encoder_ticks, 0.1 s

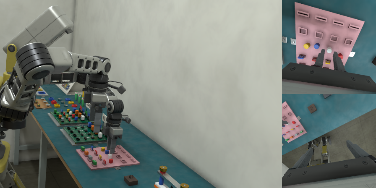R joints -14 131 34 123 -49 81 -133, 322 -243 283, 0 0 -100, 0 -100 0, 110. L joints 94 19 -109 89 -85 72 -98, 457 56 51, 0 0 -100, 24 -97 -1, 28. Torso joints 378. Base. Camera 133 -1406 695, 28 93 -24, 96 -26 12
1894,3535,2434,3444,1494,2967,529,110,3120,2267,804,3059,1077,2873,930,28,378,0,0,2048

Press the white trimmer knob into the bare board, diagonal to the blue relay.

1895,3535,2435,3444,1495,2968,529,110,3112,2266,802,3056,1070,2864,930,28,378,0,0,2048
